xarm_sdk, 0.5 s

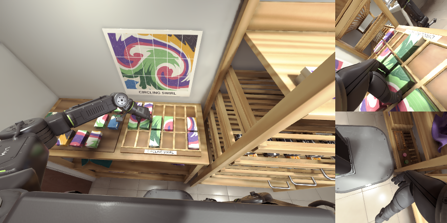R 82 -216 512, -49 -34 -80, 66 46 -60, 81, tips 13 -10 103, 18 89 104, 3 90 105, -11 90 102, -24 88 86. L 489 145 898, 7 0 -100, 1 100 0, 31, tips 12 -9 104, 12 -67 105, 5 -38 53, -9 -36 47, -18 -35 43. Base. Camera 127 4 1488, 60 3 -80, 5 -100 0
right.set_servo_cartesian([82.2, -215.8, 512.5, -143.1, 0.0, 124.9])
right.set_gripper_position(850)
right.move_thumb(12.6, -10.4, 103.3)
right.move_index(17.7, 89.1, 104.2)
right.move_middle(3.3, 89.7, 105.3)
right.move_ring(-10.5, 90.0, 102.2)
right.move_little(-23.7, 87.9, 85.7)
left.set_servo_cartesian([489.1, 144.7, 898.0, 179.9, 4.1, 179.6])
left.set_gripper_position(327)
left.move_thumb(12.2, -8.7, 104.4)
left.move_index(12.2, -66.8, 105.1)
left.move_middle(5.2, -37.9, 53.0)
left.move_ring(-8.8, -35.9, 46.6)
left.move_little(-18.5, -35.5, 42.9)
base.move(0.0, 0.0, 0.0)

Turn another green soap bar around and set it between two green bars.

right.set_servo_cartesian([82.2, -216.1, 512.3, -143.1, 0.0, 124.9])
right.move_thumb(12.5, -10.3, 103.3)
right.move_index(17.8, 89.0, 104.3)
right.move_ring(-10.6, 89.9, 102.2)
right.move_little(-23.7, 87.8, 85.8)
left.set_servo_cartesian([488.9, 144.6, 894.3, 179.8, 4.1, 179.6])
left.set_gripper_position(174)
left.move_thumb(12.1, -16.5, 104.4)
left.move_index(13.2, -59.7, 105.0)
left.move_middle(5.3, -37.9, 52.9)
left.move_ring(-9.0, -36.0, 46.3)
left.move_little(-18.2, -35.5, 43.1)
base.move(0.1, 0.1, 0.0)
